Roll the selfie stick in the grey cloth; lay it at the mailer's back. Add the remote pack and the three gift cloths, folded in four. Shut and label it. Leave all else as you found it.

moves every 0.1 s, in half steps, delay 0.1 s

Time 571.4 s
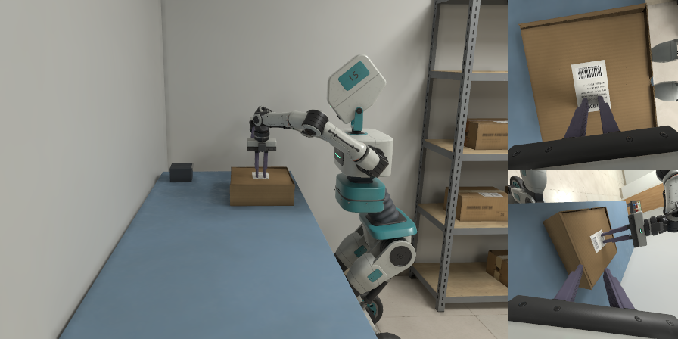C513 R501607809485558420452425455048e579593883 L507629747499599511600501504023e558559684

R502490533504520488500
R500494523504514492500
R500498511
R499500503500502500503
hold
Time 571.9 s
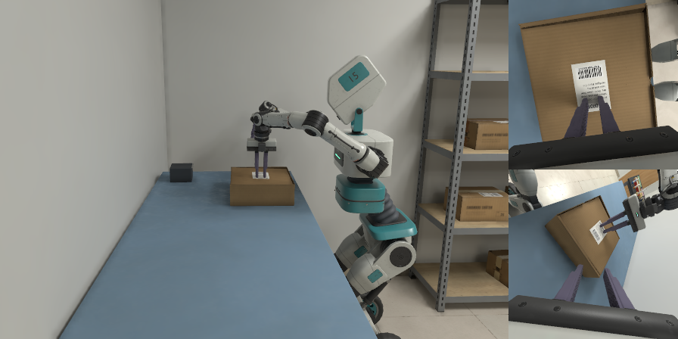C513 R501605816479561424440430460048e583592885 L507629747499599511600501504023e558559684

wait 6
R498502501
hold
hold
hold
L500510500
hold
L500512500
L500510500
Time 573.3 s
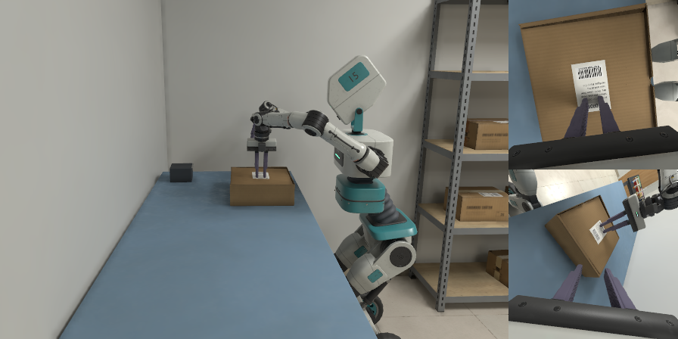C513 R501605816478561424440430461051e583592885 L507629747498599511600501504023e558559684

L500506500
L501500502
L501494508
L500488517
L499488526
L499494532
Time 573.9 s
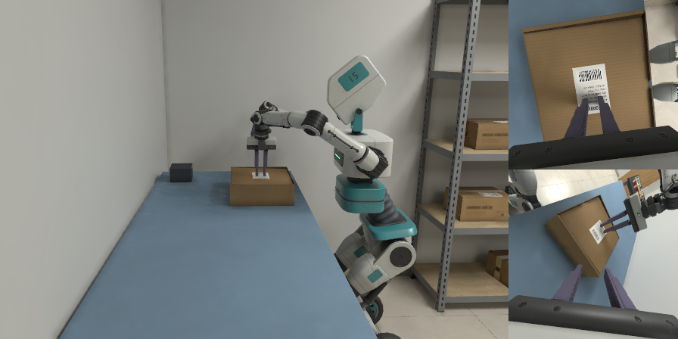C513 R501605816479561424440430461051e583592885 L507627750499599511600500504023e557559687

L498502535
L498508530
L498510518e497500516
L500510506e498498507
L501508502e498500501
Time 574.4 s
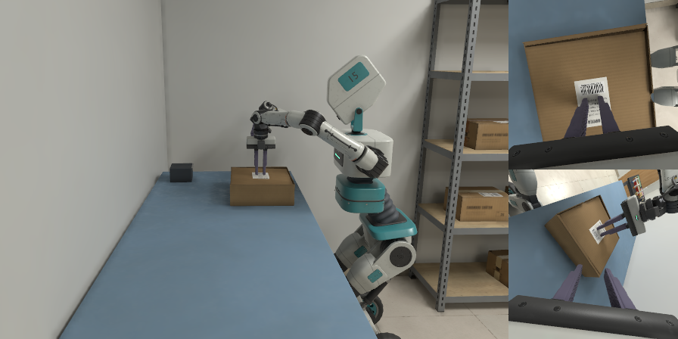C513 R501605816479561424440430461051e583592885 L507629757499599510600500504023e556559693

L500508500e497502499
L500510500e497502499
L500512500
hold
hold
hold
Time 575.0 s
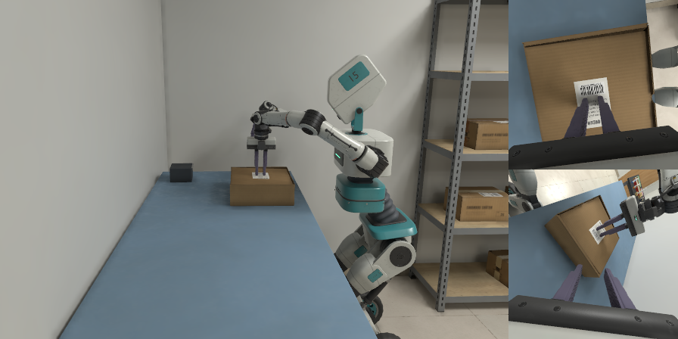C513 R501605816478561424440430461051e583592885 L507629757498599511600501504023e556559692

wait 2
L500506500
L499500503
L499494509
L499488515
L500490523
L499494532
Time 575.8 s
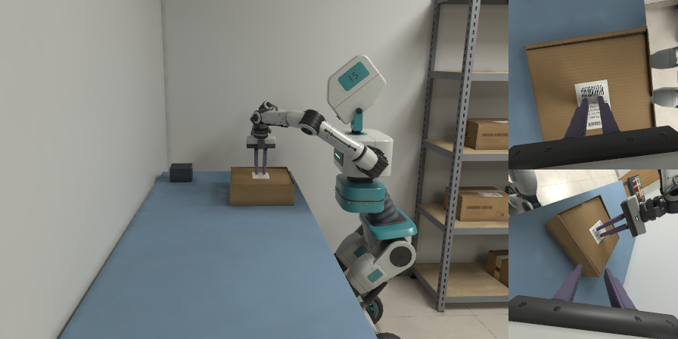C513 R501605816479561424440430461051e583592885 L507627759499599511600500504023e556559696

L498502535
L498506530
L498510518
L500510506500500500500
L500510500
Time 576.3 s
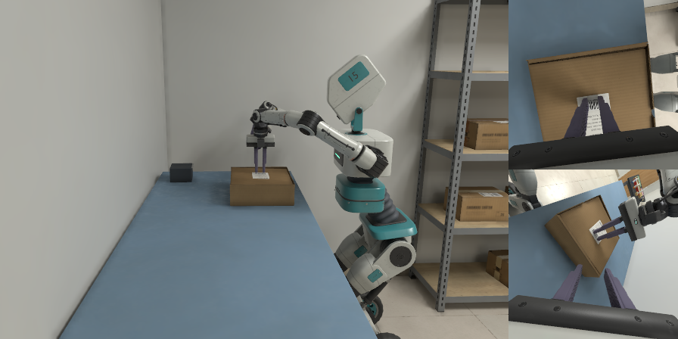C513 R501605816479561424440430461051e583592885 L506629766499599510600500504023e555561702

L500508500
L500510500
L500512500
hold
hold
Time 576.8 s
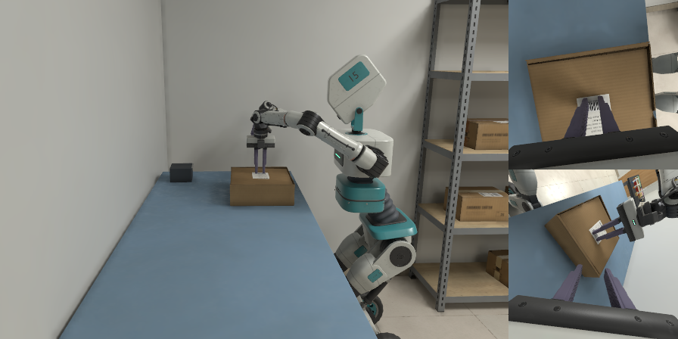C513 R501605816478561424440430461051e583592885 L506629766499599510600501504023e555561701

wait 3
L500506500
L500502500
L500490500
L501480497502500499504
L501470491504498500500
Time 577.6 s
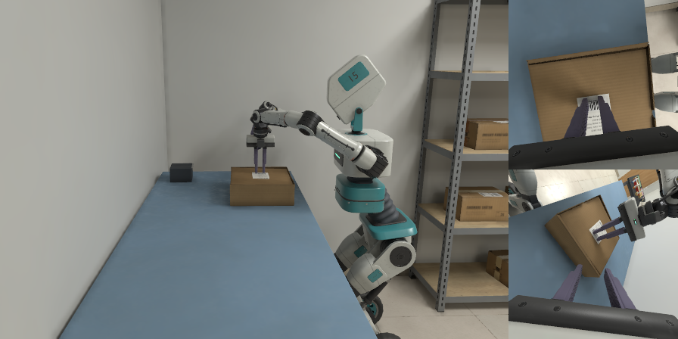C513 R501605816479561424440430461051e583592885 L507627766499599511600500504023e555561701

L502466482509494501510
L506462470511492500500
L509460456511494500506e521476437
L512460446513494500500e526476426
L514466439513492500504
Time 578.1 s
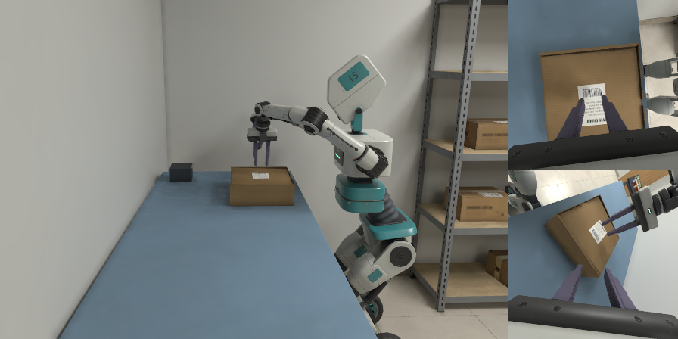C513 R501605816479561424440430461051e583592885 L508616757498598521599500510039e560555686

L513472438511488502500
L512476440510486503503
L514478439510486503500
L514478435511484502503
L517478430511484502500
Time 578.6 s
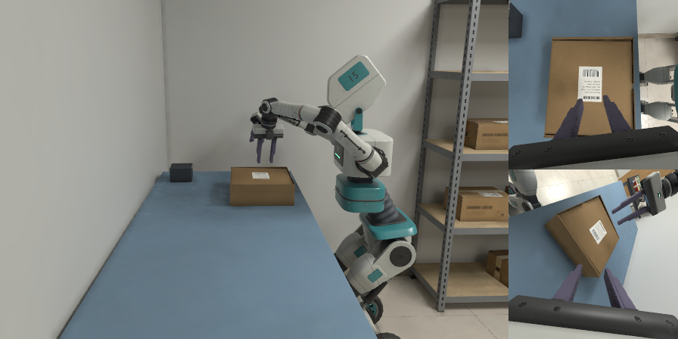C513 R501605816479561424440430461051e583592885 L512609739491595531597501524049e570554664

L517482425510484503503e550506428
L518482423510484503500e555510431
L520482420510484503503e555520431
L522486415510484503500e558528432
L523488413510486503503e561534433
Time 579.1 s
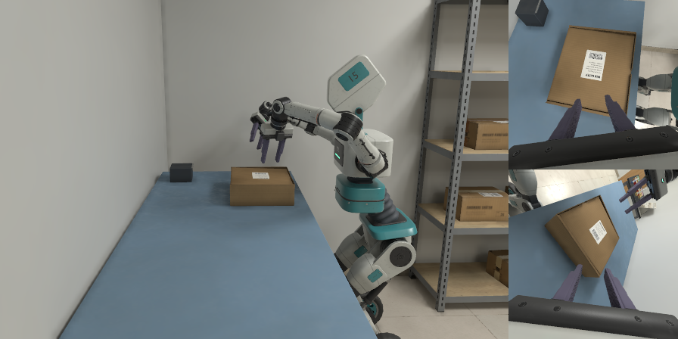C513 R501605816479561424440430461051e583592885 L518604717482591539592502539055e585559643

L522490409510484503500e560542437
L522492409509484501500e558546444
L521496424507488502500
L513498444504492500500
L507500472502496499500
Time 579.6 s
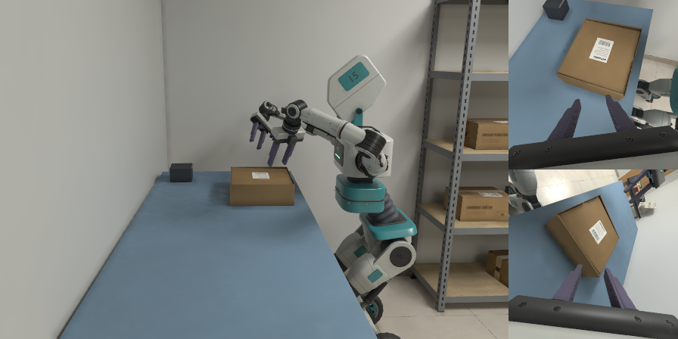C513 R501605816479561424440430461051e583592885 L523602695475586544587500550058e600571629

L502500493500498500503
L500500500
hold
hold
hold
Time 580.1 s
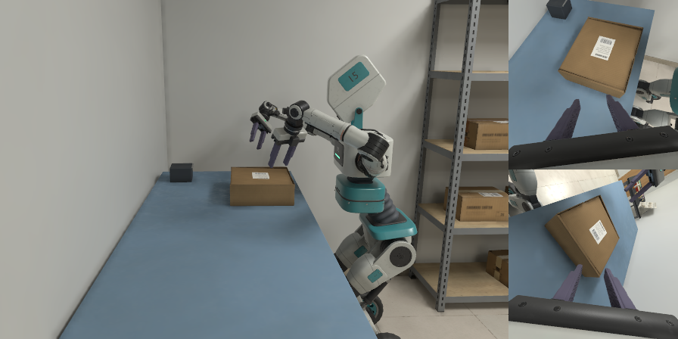C513 R501605816479561424440430461051e583592885 L523602694475586543586500551061e600571628

hold
hold
hold
hold
hold
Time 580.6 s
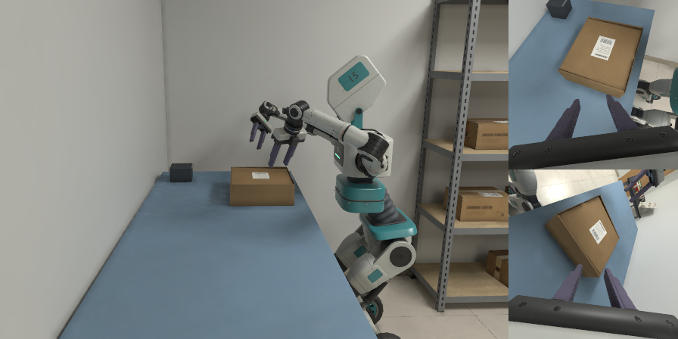C513 R501605816479561424440430461051e583592885 L523602694475586543586500551061e600571628

hold
hold
hold
hold
hold
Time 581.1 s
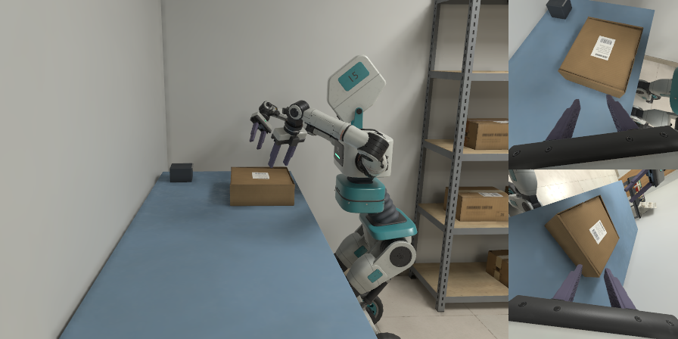C513 R501605816479561424440430461051e583592885 L523602694475586543586500551061e600571628

done
